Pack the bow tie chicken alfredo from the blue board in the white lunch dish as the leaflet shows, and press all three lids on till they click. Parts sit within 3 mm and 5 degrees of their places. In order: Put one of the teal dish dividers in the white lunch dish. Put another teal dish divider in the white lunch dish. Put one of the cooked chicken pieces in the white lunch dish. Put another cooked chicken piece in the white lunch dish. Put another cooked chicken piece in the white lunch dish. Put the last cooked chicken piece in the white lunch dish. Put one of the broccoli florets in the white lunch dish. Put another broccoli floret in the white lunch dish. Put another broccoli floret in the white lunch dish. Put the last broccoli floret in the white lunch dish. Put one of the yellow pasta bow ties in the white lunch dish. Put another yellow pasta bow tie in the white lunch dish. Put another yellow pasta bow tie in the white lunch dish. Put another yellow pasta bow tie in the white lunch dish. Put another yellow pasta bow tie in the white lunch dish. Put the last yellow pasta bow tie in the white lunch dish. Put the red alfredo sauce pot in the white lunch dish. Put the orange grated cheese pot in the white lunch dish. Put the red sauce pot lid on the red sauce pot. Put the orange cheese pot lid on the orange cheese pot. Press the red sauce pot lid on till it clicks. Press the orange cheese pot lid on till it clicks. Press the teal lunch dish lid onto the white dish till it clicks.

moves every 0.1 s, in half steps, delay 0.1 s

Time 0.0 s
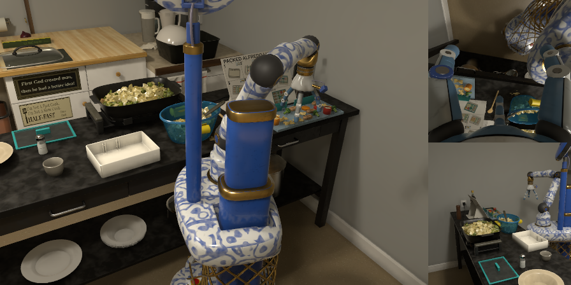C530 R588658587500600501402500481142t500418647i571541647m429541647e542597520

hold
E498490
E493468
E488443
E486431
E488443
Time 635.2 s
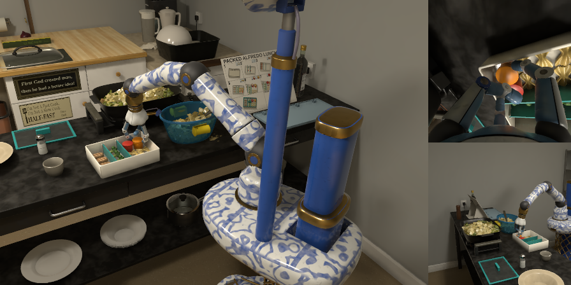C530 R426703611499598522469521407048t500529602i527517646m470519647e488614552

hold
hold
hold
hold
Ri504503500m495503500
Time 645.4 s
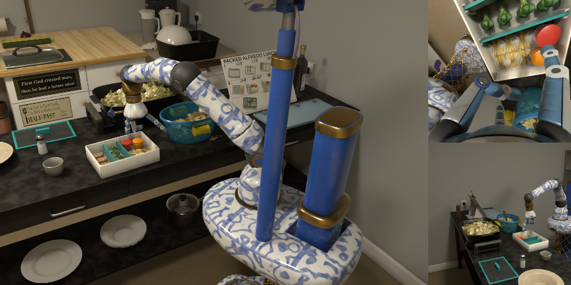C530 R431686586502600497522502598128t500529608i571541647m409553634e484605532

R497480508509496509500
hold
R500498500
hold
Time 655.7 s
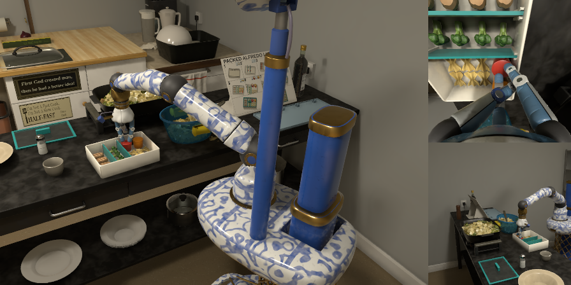C530 R413701602498600503494497600029t500534630i512511655m485507655e472623546

R514468508i503504501
R543464526i501502500e519470504
R566484538i500499500e523468509
R551514532m499499500e516482512
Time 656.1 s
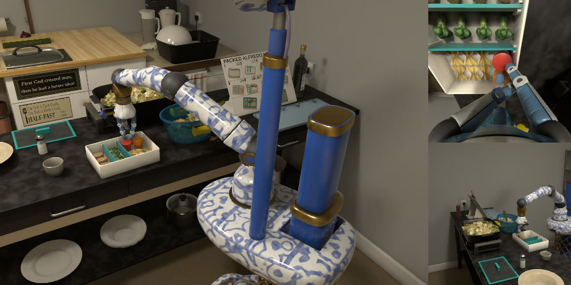C530 R419696605499600501494498600031t500534630i513514656m485509655e475618547

R524528515e504500508
R506530505500498500500e496508505
R503524500e494508501
R501522498i502501500m501500500
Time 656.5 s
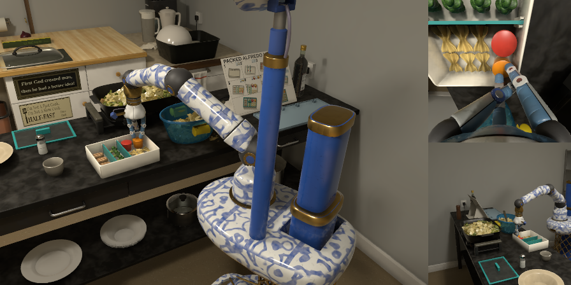C530 R424701609498600501493499600029t500534630i513512656m485507655e476618548

R498528499
Ri501502500
R498528499i499501500m500502501
Ri498502500m499503501
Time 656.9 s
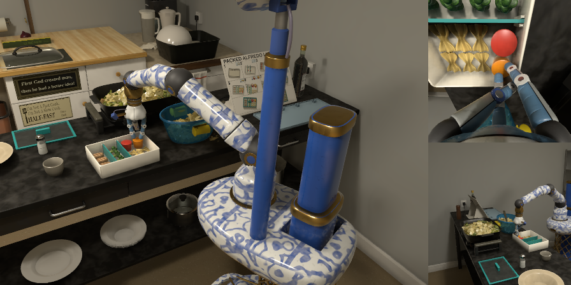C530 R424701609498600502493497600029t500534630i514511655m486506655e476618548

Rm499504501
hold
Rm498505500
hold
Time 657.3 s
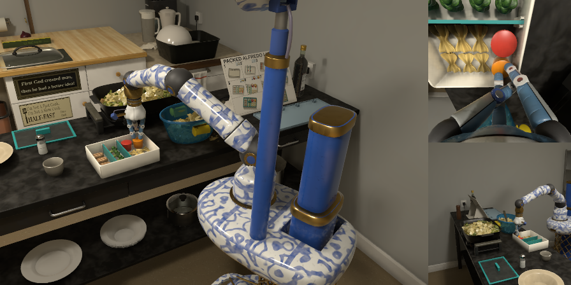C530 R424701609497600503493497600028t500534630i513512655m487505655e476618547

Ri499502499m497506500
R500522500
R503504502i499503499m497507500
R508484506i497501499m496507500
R520468517497502498500i500503500m500503499
